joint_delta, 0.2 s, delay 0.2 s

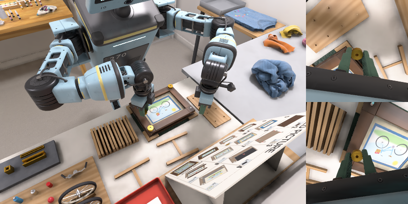R joints 127 29 -91 109 95 -90 -135, 464 -93 95, 0 0 -100, -57 82 0, 24. L joints 128 25 -94 81 96 -90 98, 586 129 95, 0 1 -100, 67 -74 -1, 25. Torso joints 340. Base. Camera 903 -303 706, -57 33 -75, 52 86 -1

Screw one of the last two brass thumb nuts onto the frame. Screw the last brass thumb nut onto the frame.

R499534518689510500328494 L514536493626511509999493 T501 B500500500
